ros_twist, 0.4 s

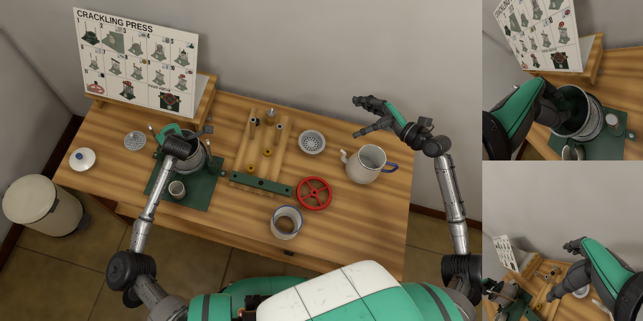R 590 -217 323, 16 89 -43, 98 -18 1, 96, tips 15 -12 123, 21 106 124, 4 106 125, -13 107 122, -28 104 102. L 602 314 175, 4 -7 -100, -90 -43 0, 7, tips 15 -31 124, 15 -61 125, 6 -45 63, -10 -43 56, -22 -42 51. Base. Camera 92 147 1202, 39 -2 -92, -5 -100 0

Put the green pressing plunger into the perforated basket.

right_twist: {linear: {x: 0.000, y: 0.000, z: 0.000}, angular: {x: 0.00, y: 0.00, z: 0.00}}
right_gripper: {position: 0.096}
right_thumb: {thumb_x: 0.000, thumb_y: 0.000, thumb_z: 0.000}
right_index: {index_x: 0.000, index_y: 0.000, index_z: 0.000}
right_middle: {middle_x: 0.000, middle_y: 0.000, middle_z: 0.000}
right_ring: {ring_x: 0.000, ring_y: 0.000, ring_z: 0.000}
right_little: {little_x: 0.000, little_y: 0.000, little_z: 0.000}
left_twist: {linear: {x: 0.002, y: -0.002, z: -0.009}, angular: {x: 0.00, y: 0.00, z: 0.00}}
left_gripper: {position: 0.000}
left_thumb: {thumb_x: 0.000, thumb_y: 0.000, thumb_z: 0.000}
left_index: {index_x: 0.000, index_y: 0.000, index_z: 0.000}
left_middle: {middle_x: 0.000, middle_y: 0.000, middle_z: 0.000}
left_ring: {ring_x: 0.000, ring_y: 0.000, ring_z: 0.000}
left_little: {little_x: 0.000, little_y: 0.000, little_z: 0.000}
cmd_vel: {linear: {x: 0.000, y: 0.000}, angular: {z: 0.000}}
